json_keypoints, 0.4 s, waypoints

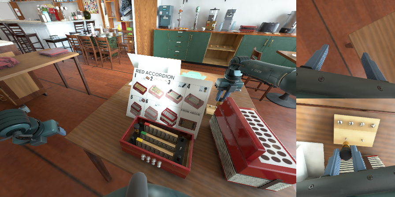R 579 -457 129, 0 0 -100, -16 -99 0, 24. L 420 391 93, 39 19 -90, 40 -92 -2, 74. Base. Head -4 38. Camera 115 -6 522, 78 -6 -62, -7 -100 0
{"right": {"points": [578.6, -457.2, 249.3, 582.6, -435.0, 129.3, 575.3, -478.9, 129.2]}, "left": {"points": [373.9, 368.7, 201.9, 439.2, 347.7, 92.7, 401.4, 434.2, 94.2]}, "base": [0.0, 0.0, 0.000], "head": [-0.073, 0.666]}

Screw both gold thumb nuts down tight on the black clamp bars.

{"right": {"points": [571.1, -447.7, 370.6, 572.9, -437.2, 250.7, 569.7, -457.4, 250.6]}, "left": {"points": [385.7, 282.1, 231.9, 422.1, 249.8, 117.3, 424.0, 316.1, 118.4]}}
